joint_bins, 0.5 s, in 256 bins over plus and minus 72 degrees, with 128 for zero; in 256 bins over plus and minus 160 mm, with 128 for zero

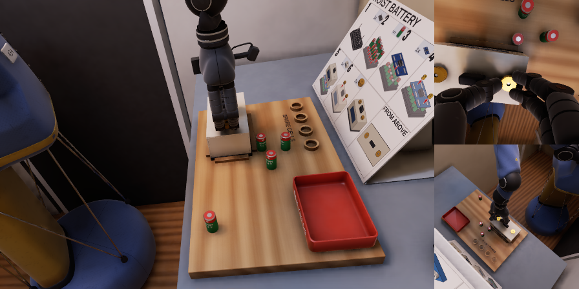R joints -11 133 -4 126 -51 23 -107, 535 -535 122, 0 0 -100, -44 -90 1, 12, tips 0 -18 175, 15 18 178, -15 15 177. Torso joints 539. Base. Camera 287 -1037 515, 30 71 -64, 86 -50 -15

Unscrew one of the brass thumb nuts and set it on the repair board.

129 129 126 129 131 128 45 0 128 124 129 128 135 131 128 129 128 128 128 128 128
